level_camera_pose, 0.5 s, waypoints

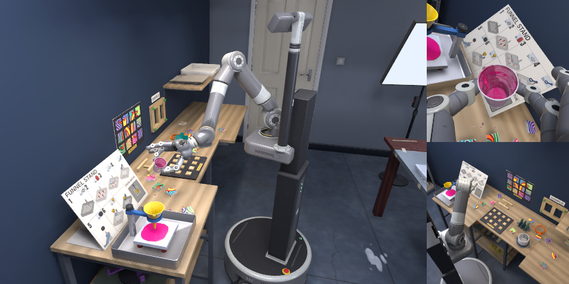R -251 707 1234, -80 42 -42, -59 -53 61, 49, tips 0 -38 176, 30 95 176, 0 35 178, -30 100 175. Base. Camera 951, 0 43 90, 100 -1 0
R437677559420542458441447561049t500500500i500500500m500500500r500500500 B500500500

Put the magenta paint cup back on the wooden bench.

R438677563418541460443448563034t500506499m500490498
